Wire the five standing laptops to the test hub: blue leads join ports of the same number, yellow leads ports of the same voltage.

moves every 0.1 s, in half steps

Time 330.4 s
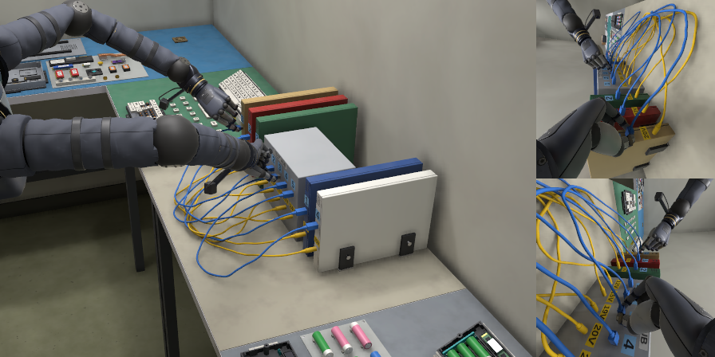C530 R504714619566569529463496593001t516537624i516560626m506545563r490543556l478542551e461639519 L478714689566572521465505593001t516464624i516441626m507455563r489457556l478458551e375637690

R519506502 L516502505499502498500i505526488
R521506503t502526489i505472488 L519502506t501475489
R525504501499498498500 L522502509500504500500
R530504501 L526502512
R534504501500498500500 L528502511502504499500
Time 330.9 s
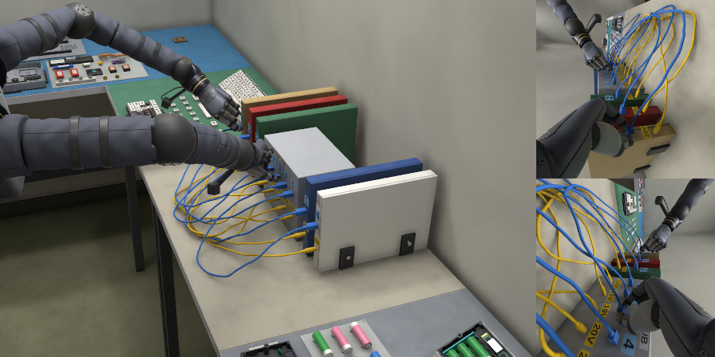C530 R505714619566569531461496592000t517537624i516560626m506545563r490543556l478542551e460639521 L479714689567572519468506594000t517463624i516441626m507455562r489457556l478458551e378639688

R534504501 L526504512
R531506500499500498500e498500505 L526502512e504526498
L525502510500500500500
hold
R529506499
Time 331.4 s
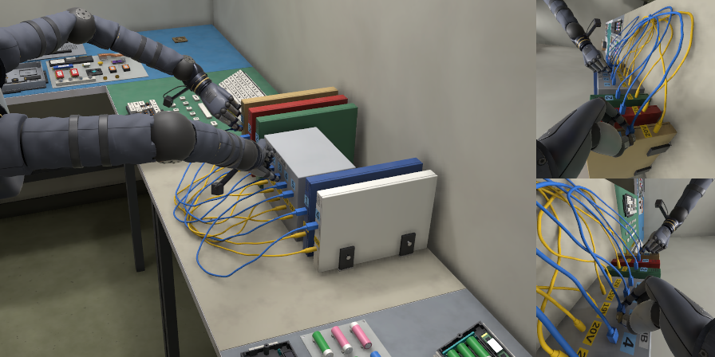C530 R506714619565569532459496591000t518538624i516560627m506545563r490543556l478542551e460639522 L480714690567572517470505595000t518463624i516441626m507455562r489457556l478458551e378642688

Rt500524490i505471487 L525504510501498497500
hold
hold
L527504509
L530504510
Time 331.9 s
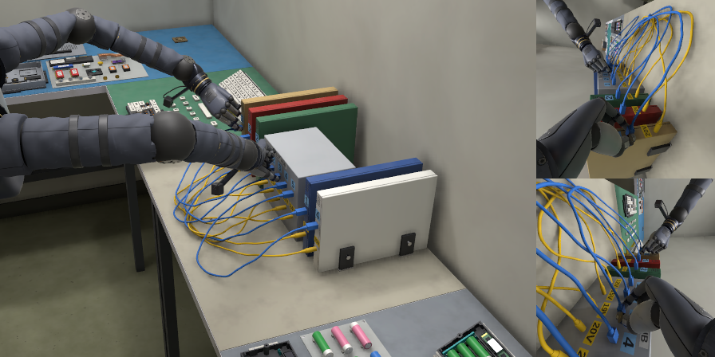C530 R506714619565569532459496591000t517538624i515560626m506545563r490543556l478542551e460639522 L480714690567572517470505595000t518463624i516441626m507455562r489457556l478458551e378642688

Rt499524490 L530504512502500499500
L530504512
hold
Lt499475490
hold
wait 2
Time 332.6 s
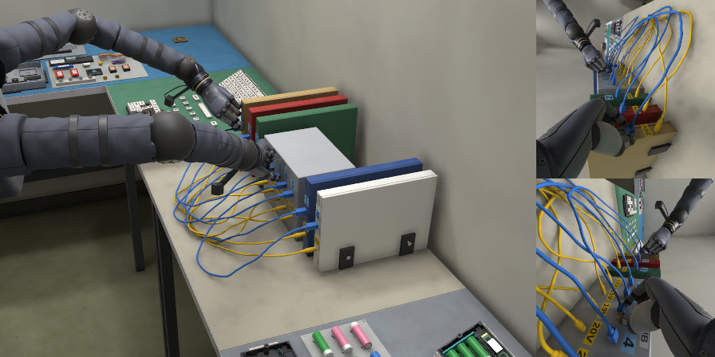C530 R506714619565569532459496591000t517538624i515560626m506545563r490543556l478542551e460639522 L481714690567572517471505596000t519463624i516441626m507455562r489457556l478458551e379642687

Le502524499
Rt498524490 L527506509499498498500e494538501
R529504499 Le497534499
Le496532497
Le496536497
